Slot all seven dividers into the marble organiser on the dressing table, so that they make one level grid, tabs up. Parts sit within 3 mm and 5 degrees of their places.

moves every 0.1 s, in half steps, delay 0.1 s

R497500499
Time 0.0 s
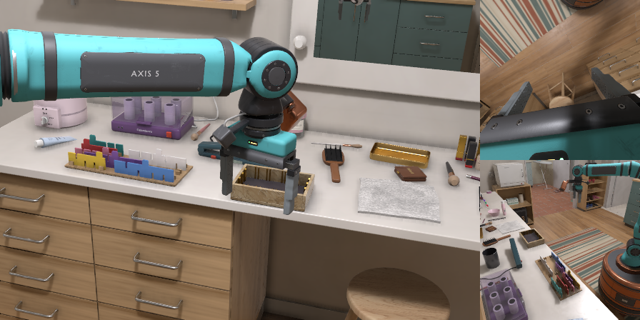C523 R516612468500600500414500551110

E494509
E480532
E459566
E437601
E420629
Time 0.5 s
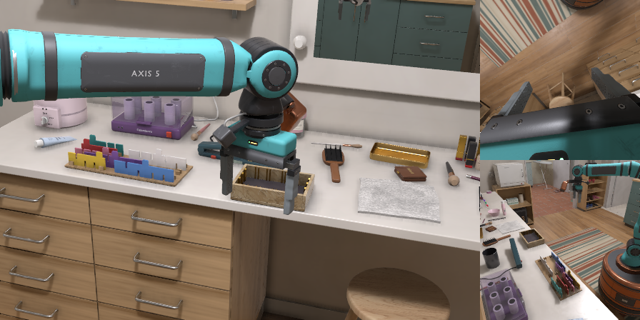C523 R516612468500600500414500551110

E410645
E410646
E418632
E435604
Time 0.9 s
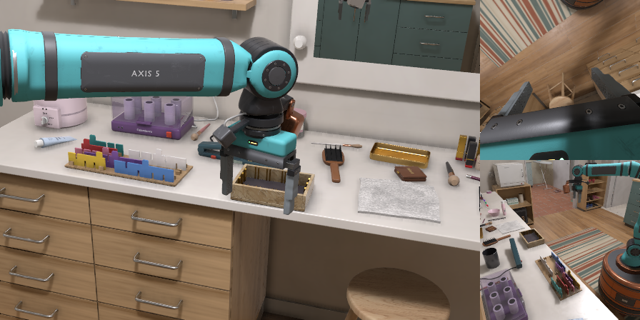C523 R516612468500600500414500551110

E458567
hold
hold
hold
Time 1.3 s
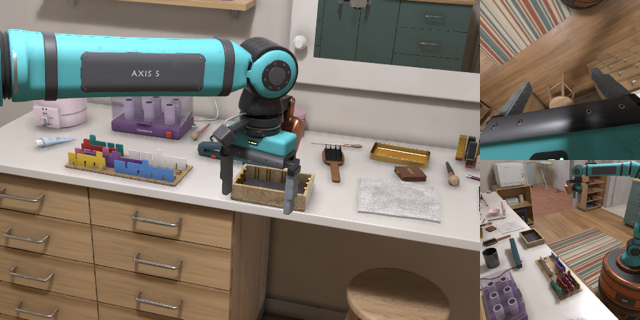C523 R516612468500600500414500551110

hold
hold
hold
R495500503502500499460
R489500509502500499460
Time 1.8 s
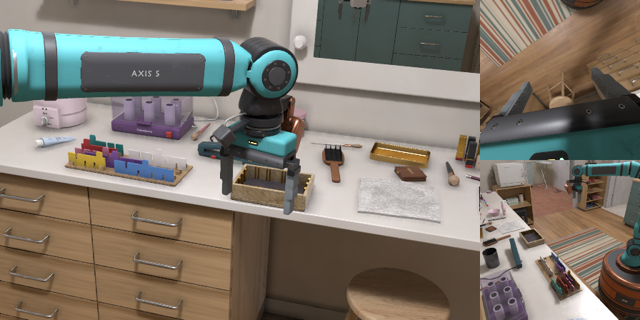C523 R516612468500600500414500551102

R482500520503498498460
R475500532505498497460
R466500544507498496460
R456500556509496495472
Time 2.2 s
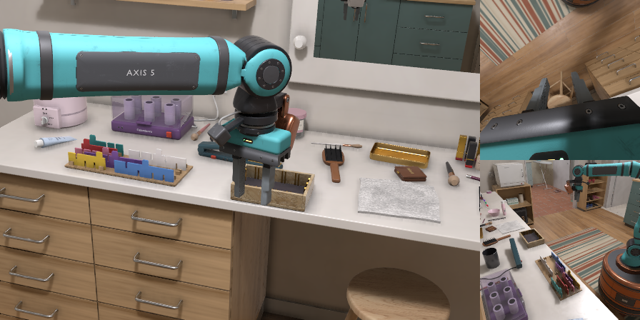C523 R513612473501600502414500551022

R444500570512496493500
R435500584514494492500
R425500598516494491500
R418502611517494490500
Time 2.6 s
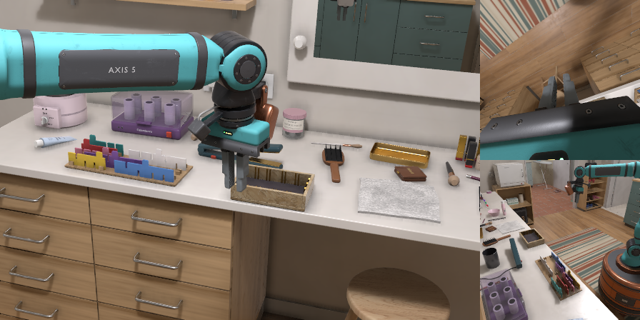C523 R504612485505599509412500548014

R410500618518494490500
R407500623520494491500
R405500625520494491500
R405498626520494492500
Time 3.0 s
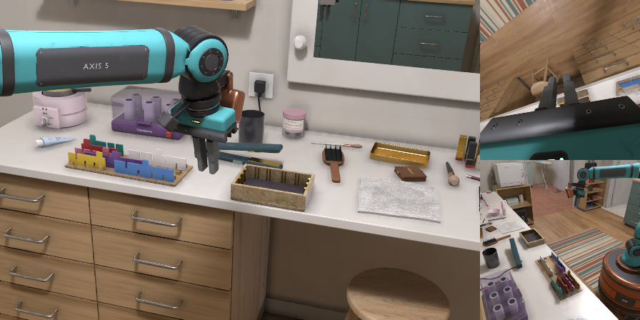C523 R492612502509598517411501546014

R403498628521494492500
R405498628519494493500
R404500627521492492500
R405498625521492492500
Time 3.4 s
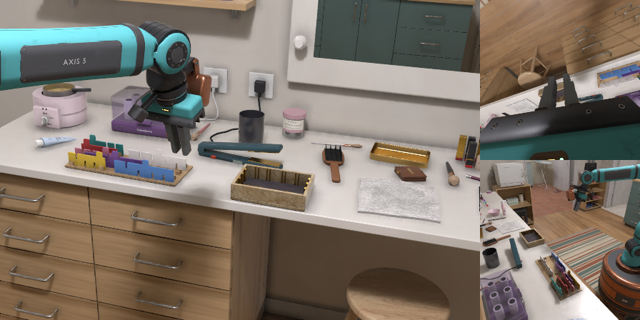C523 R477612522513595527410500543014

R405498626521492492500
R404498627521494493500
R403498628521494493500
R402500627521494493500
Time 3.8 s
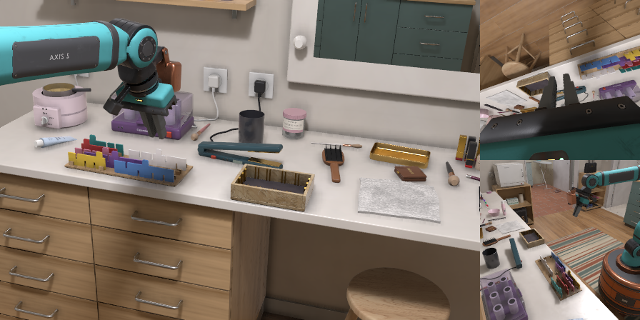C523 R462611542516591537408500539014

R404498628519492494500
R405500626518492492500
R406506624519492493500
R408518622520494492500
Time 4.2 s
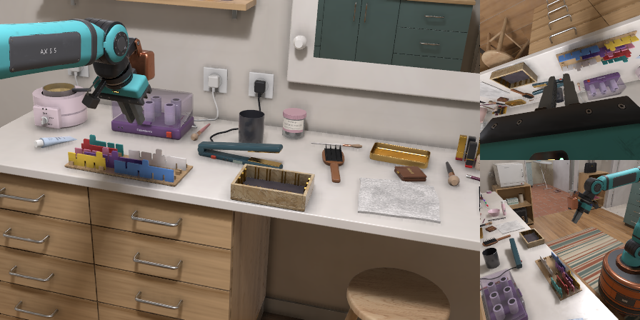C523 R446611564519586548407501536014

R415538614521494494500
R421560604519494495500
R432582589518494496500
R440596576516494497500
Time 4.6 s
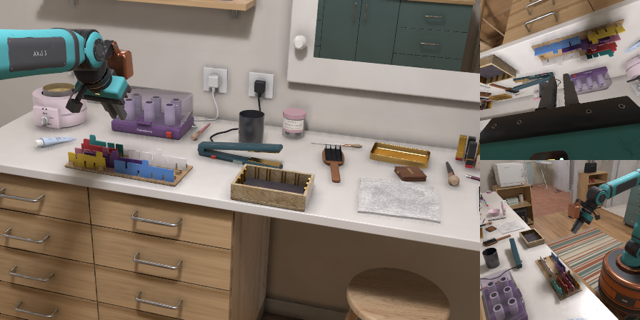C523 R433619582520580556406501533014

R451596561512496498500
R462588549510496499500
R473568534
R482548523506498498500
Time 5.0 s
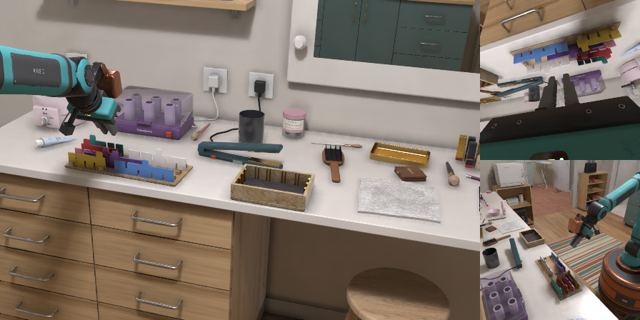C523 R426633591520576561405500531014

R491528511
hold
hold
hold
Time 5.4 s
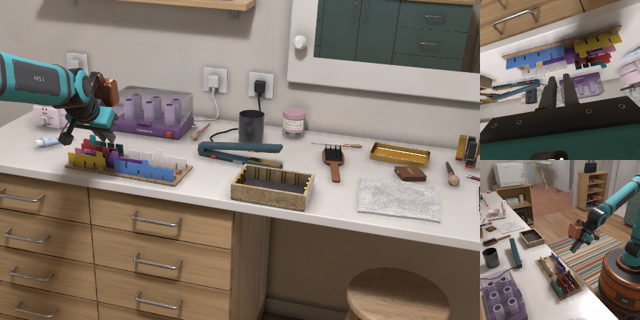C523 R425637593520575562405500530014

hold
hold
R501500496
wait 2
R499500498500496500500
R498500501500490500500
R495500506500478500500
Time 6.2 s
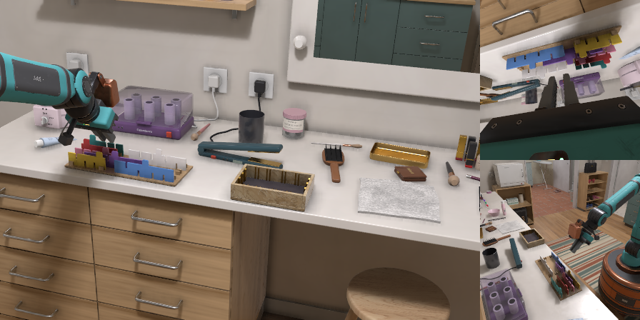C523 R425637592520575563405500530014

R495500510502468499500
R492500515502458501500
R492498518502452502500
R487498522502448502500
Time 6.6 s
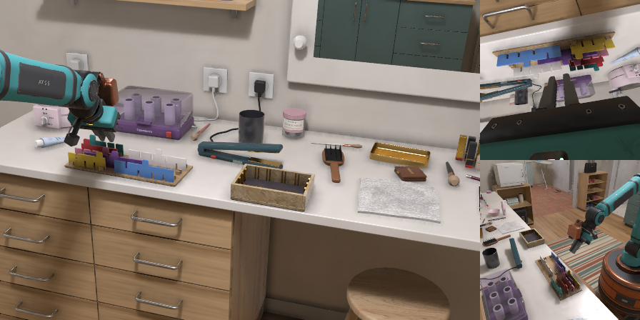C523 R424637594509575565401500513014

R488500525502448500500
R487500530504446500500
R486500535504446500500
R485500539504446500500
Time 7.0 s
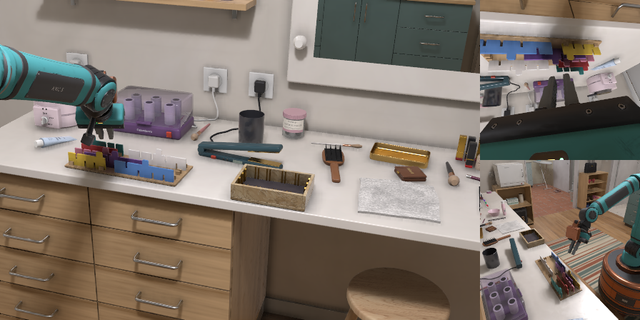C523 R422636599490575566401500484014

R484500542502446500500
R486500544502446501500
R486498546501446503500
R485500544503448503500
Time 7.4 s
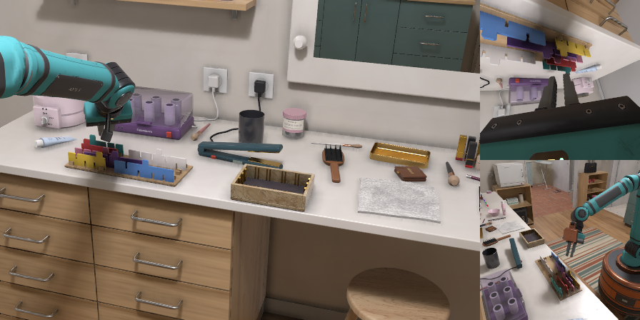C523 R419636606471574561410500456014

R484498542503448504500
R486500536502448501500
R489500532502446501500
R489502528502446501500
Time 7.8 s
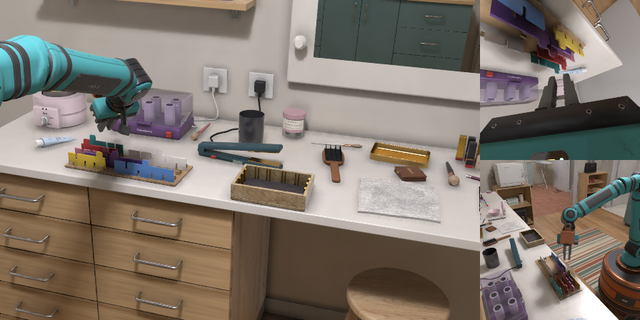C523 R417636612456573552424500435014

R490502521501446504500
R490510516500448503500
R491522512500448503500
R493536507501454502500
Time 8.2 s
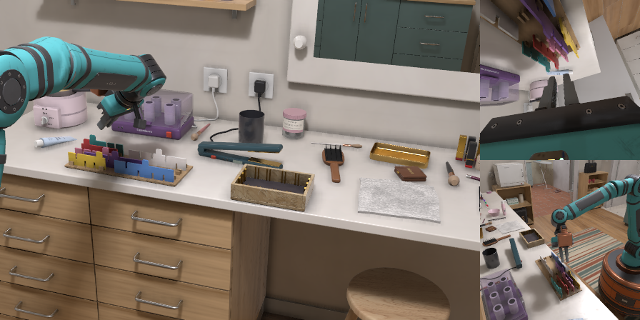C523 R415637616441573535449500414014

R494548506501460502500
R496544502501472502500
R498536501
R499520498501492502500
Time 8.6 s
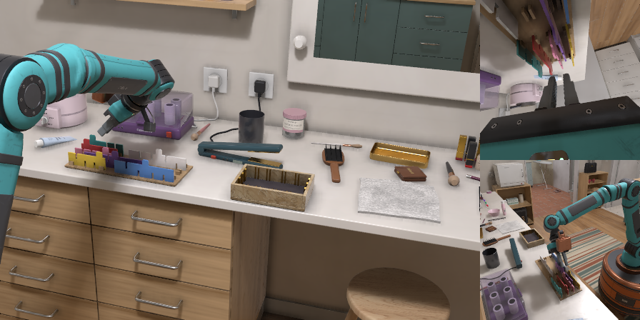C523 R415644618434572522468500405014

hold
hold
hold
hold
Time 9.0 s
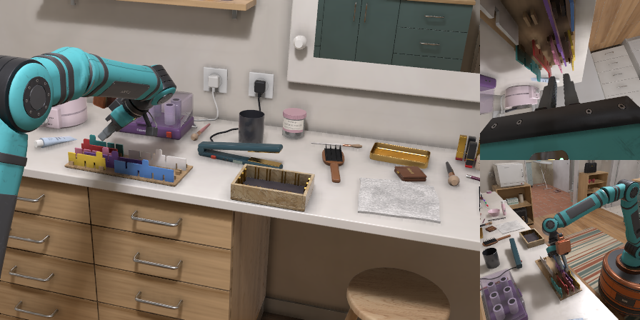C523 R415645617433571520471500404014

R499506498
R500512500
R500524500499500498500
R500532500
R499538498
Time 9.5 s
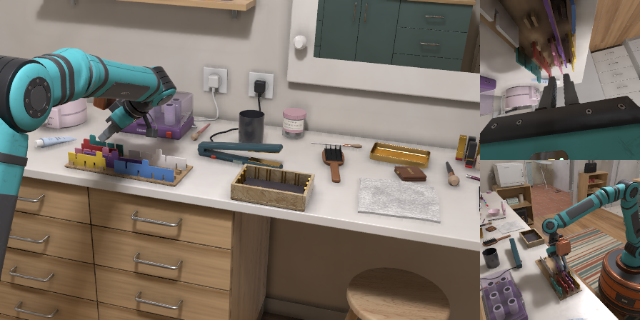C523 R415648618433572520471500404014

R499538498
R499532498
R499524498
R499516498
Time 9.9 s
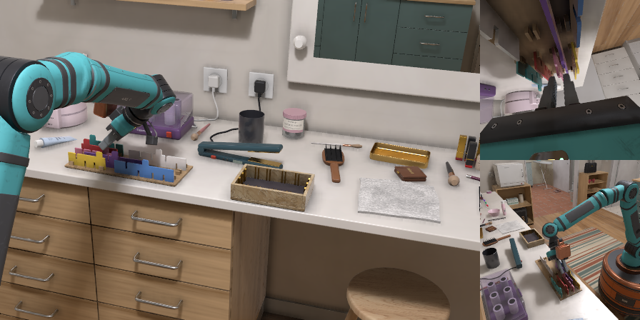C523 R414653618434572520471500404014

hold
hold
R501502497
R501502497500500500486
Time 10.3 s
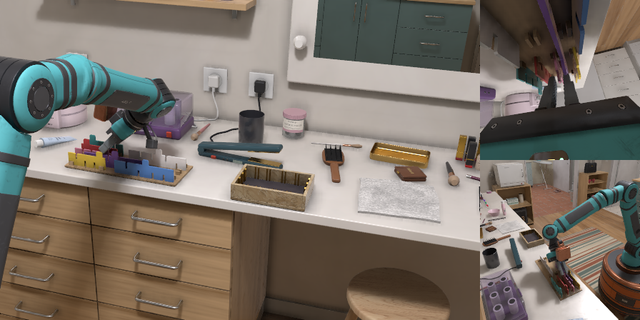C523 R414655618434572520471500404014

hold
hold
R499500498
hold
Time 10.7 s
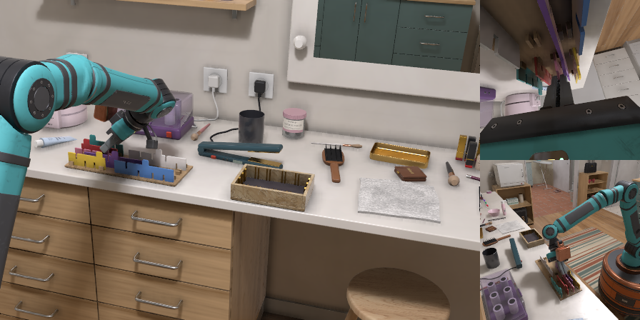C523 R415655618434572520471500404003

hold
R499488498
R499474498
R499448498
R501428497
R505416496502504499500
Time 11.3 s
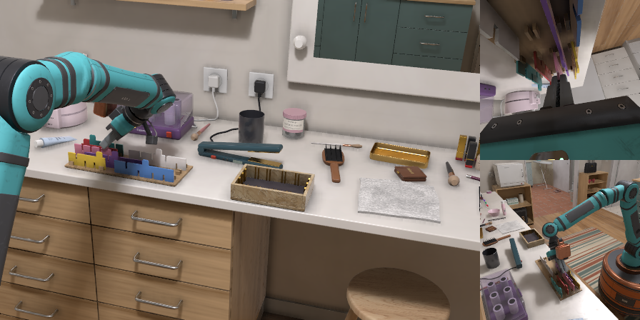C523 R414651618434572520471500404003

R513418494500510500500
R527436492500522500500
R542460486500532500500
R561480480500542500500
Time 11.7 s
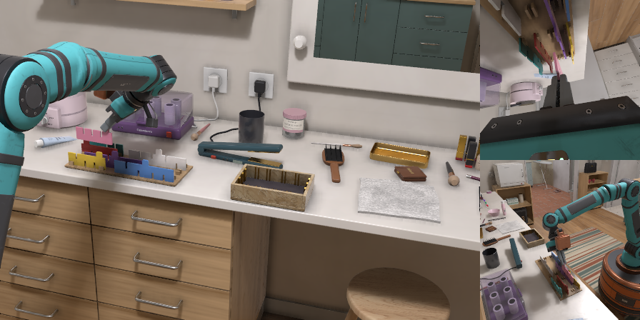C523 R418638617436572526462499407003

R579492472499548498500
R599498466499552498500
R617500459500554496500
R632500453501554497500
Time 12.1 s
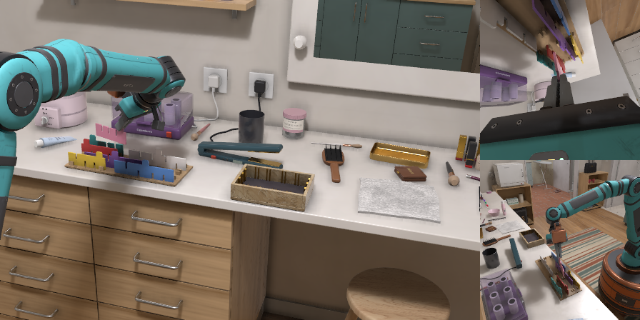C523 R432637613445573542439499421003

R642500448499554496500
R647500445499554499500
R649502443497554497500
R651502443497554497500
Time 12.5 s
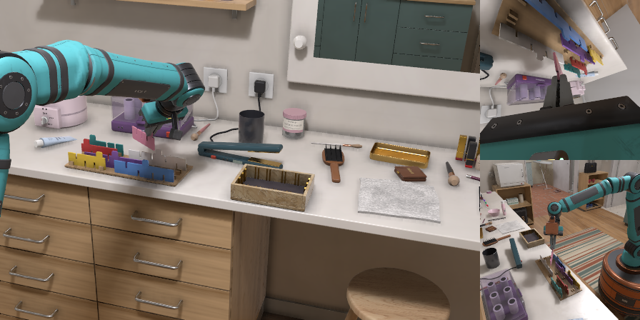C523 R454637605460573555418499442003

R652502441498552496500
R652500442499552497500
R652500440499554497500
R649500439498554499500
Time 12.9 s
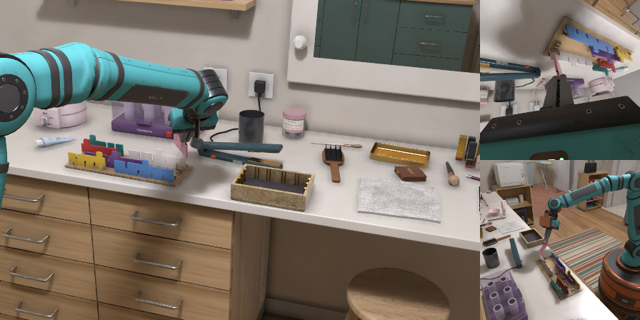C523 R479637596478574563405499468003

R646502442496554499500
R638502447497554497500
R625502451496554497500
R607502457498554498500
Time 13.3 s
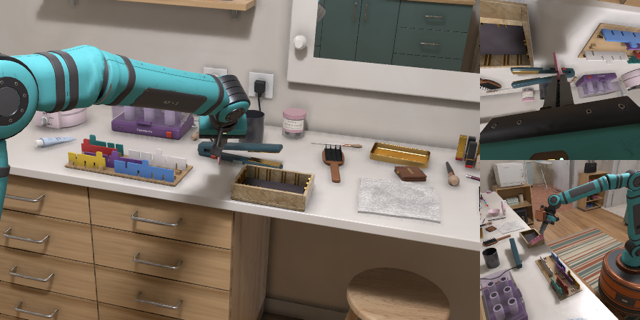C523 R501637587497575566400499497003

R589502463498552498500
R569508471498546498500
R550512480498536498500
R530514488498524498500
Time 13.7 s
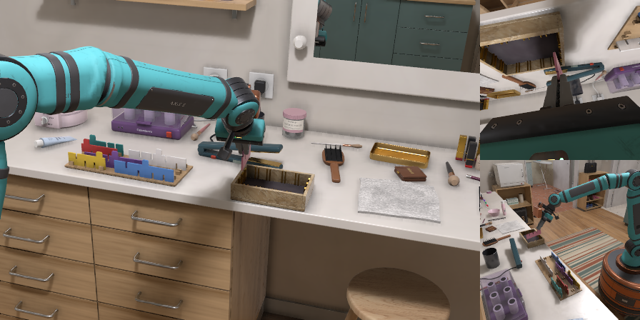C523 R514638582515576563403500523003

R515512494
hold
R499504498
hold
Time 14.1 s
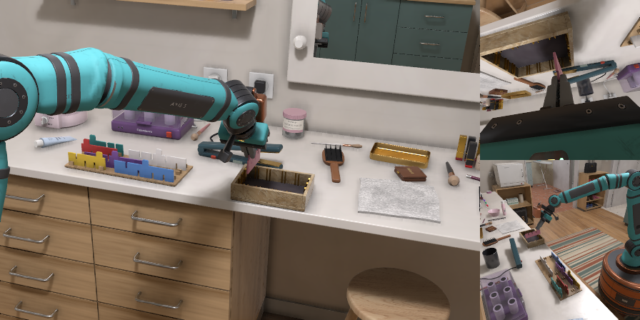C523 R516639581518576562404500528003

hold
hold
hold
R496502499
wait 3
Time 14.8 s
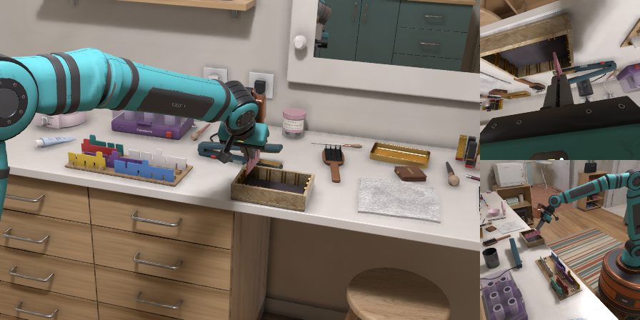C523 R516640581518576562404500528003

hold
R497504497
R496510495
R496518493502498501500
R495522491
R496524493
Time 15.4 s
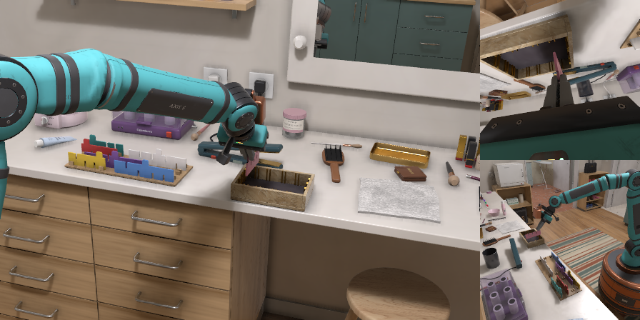C523 R515641580518576562404500528003

R496522495
R498518499
R500514500
hold
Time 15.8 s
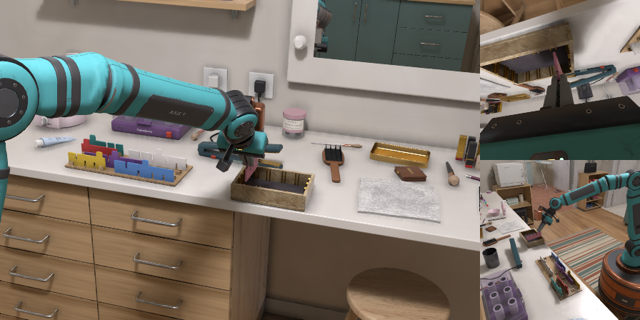C523 R515645580517576563404499527003

R501506502
hold
R498506501
R498508499
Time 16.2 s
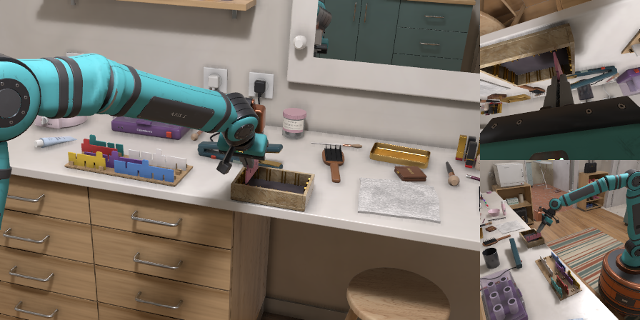C523 R515646580517576563404499527003

R498512499
R498512499
hold
hold
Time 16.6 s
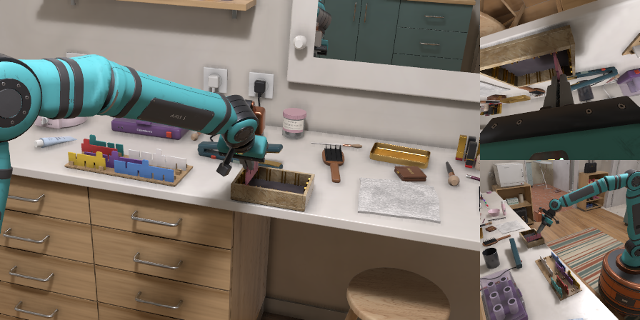C523 R515647580517576563404499527003

hold
hold
R498506499504500499500
R497512497508500498500
R496522495510500497500
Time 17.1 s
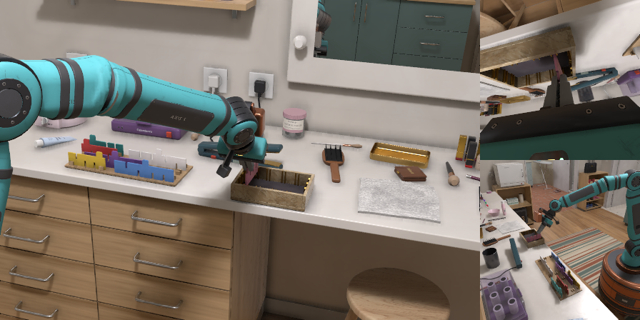C523 R515648580517575563404499527003

R498528494510500497500
R499530496
R499530496
R499526498
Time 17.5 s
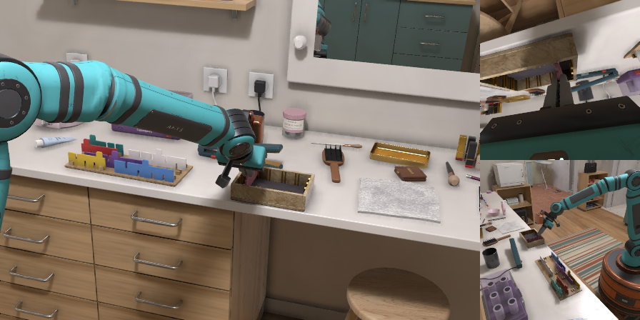C523 R515652580518572567404499527003

R499520498
hold
R498506499500500500511
hold
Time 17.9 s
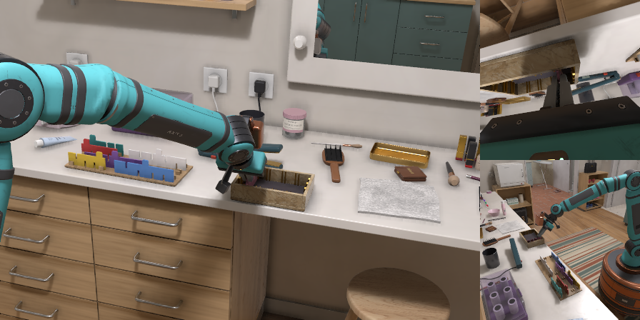C523 R515655580519572567404499527003

hold
hold
hold
hold
hold
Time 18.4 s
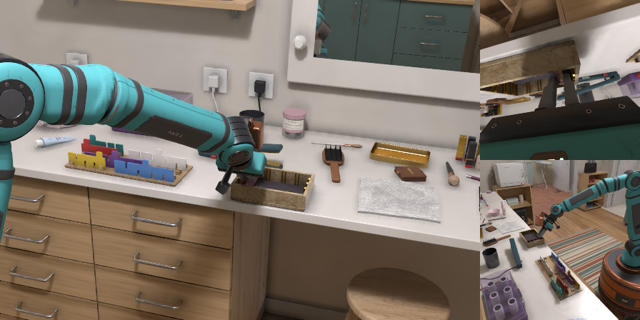C523 R515655580518572567404499527014

hold
R498490499
R498478499500498500500
R494460502500494500500
R490446503500488500500
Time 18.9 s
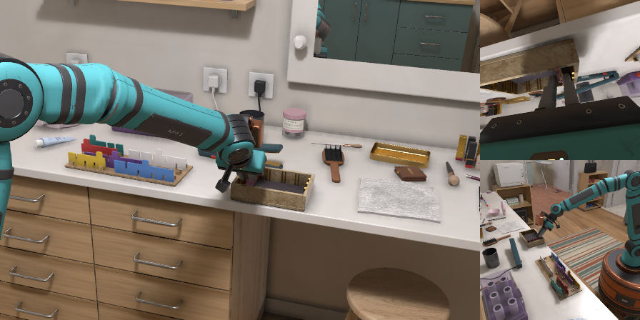C523 R515652580518572567404499526014

R482448509502476499500
R471458516502464500500
R458476524500454500500
R448488531500448500500
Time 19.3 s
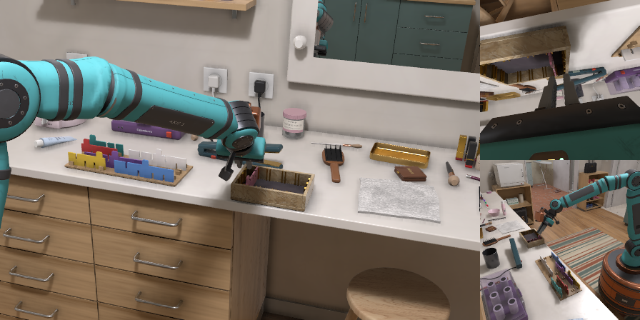C523 R511645582507572569401500510014

R436496539500446500500
R427498544502446500500
R416500550502448500500
R407500558500448500500
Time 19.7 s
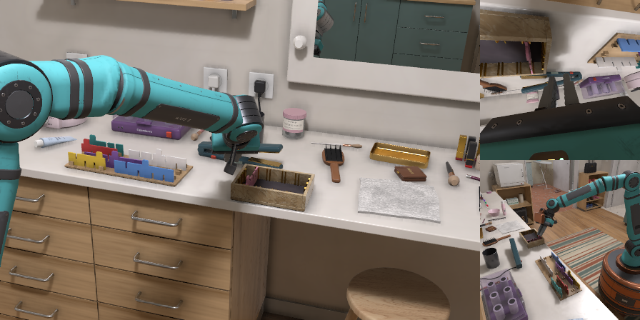C523 R501645588487572568402500481014

R394500565500448500500
R387500569500446500500
R382502574502446501500
R381500575501446503500
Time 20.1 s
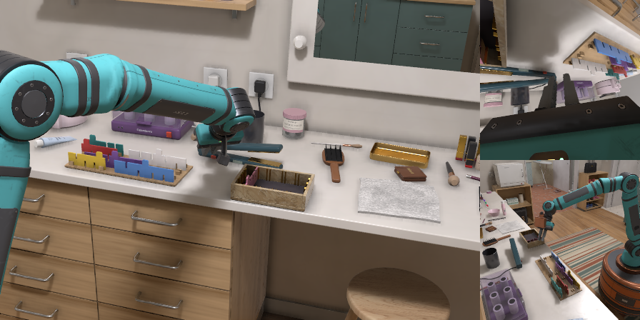C523 R486645598471572563410500457014

R385500571501446503500
R392500565499446502500
R405500557500448500500
R415500548500448500500
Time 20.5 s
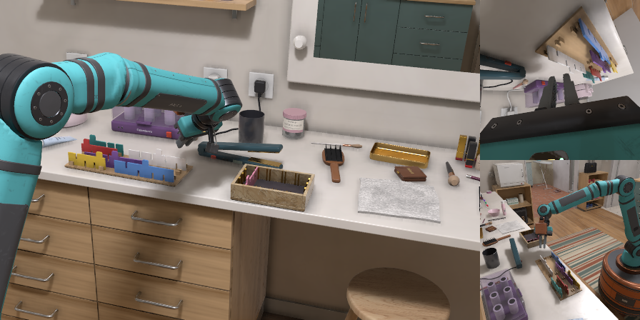C523 R466645610452572550428500430014

R426500542501448501500
R436500533501448501500
R447502526501448502500
R459502518501450502500
